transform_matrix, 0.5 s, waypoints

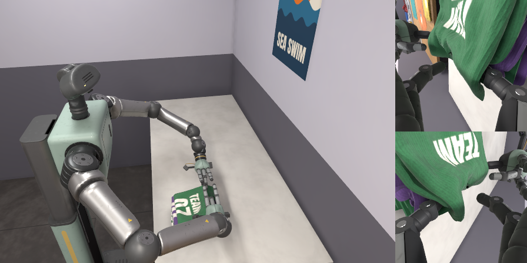R 550 -152 951, 1 86 -50, 0 50 86, 47, tips 0 -35 145, 23 101 131, 0 30 147, -23 101 130. L 549 -17 943, 0 -87 -50, 1 50 -87, 47, tips 0 34 145, 23 -99 133, 0 -31 147, -23 -102 130. Base. Camera 365 -1031 1939, 12 83 -54, 99 -15 -1
right matrix: -1.000 -0.002 0.006 0.550 0.004 0.503 0.864 -0.152 -0.004 0.864 -0.503 0.951; gripper: 0.047; thumb: 0.000 -0.035 0.145; index: 0.023 0.101 0.131; middle: 0.000 0.030 0.147; ring: -0.023 0.101 0.130
left matrix: -1.000 0.012 0.002 0.549 0.004 0.496 -0.868 -0.017 -0.012 -0.868 -0.496 0.943; gripper: 0.047; thumb: 0.000 0.034 0.145; index: 0.023 -0.099 0.133; middle: 0.000 -0.031 0.147; ring: -0.023 -0.102 0.130
base: 0.000 0.000 0.000

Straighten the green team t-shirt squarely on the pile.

right matrix: -1.000 -0.005 0.004 0.554 0.001 0.503 0.864 -0.155 -0.006 0.864 -0.503 0.951; gripper: 0.031; thumb: 0.000 -0.026 0.145; index: 0.023 0.103 0.129; middle: 0.000 0.022 0.147; ring: -0.023 0.102 0.130
left matrix: -1.000 0.012 0.002 0.552 0.004 0.496 -0.868 -0.014 -0.012 -0.868 -0.496 0.943; gripper: 0.030; thumb: 0.000 0.024 0.145; index: 0.023 -0.102 0.129; middle: 0.000 -0.022 0.147; ring: -0.023 -0.103 0.129
base: 0.001 0.001 0.000
